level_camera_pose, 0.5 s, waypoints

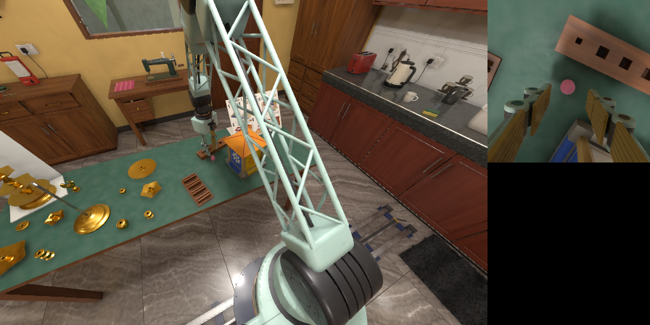R -206 711 746, 1 100 -1, 49 0 87, 58. Camera 1585, 0 75 66, 100 0 0
R449678436501600499549500587058

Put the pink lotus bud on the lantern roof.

R449695436500600500549500587058
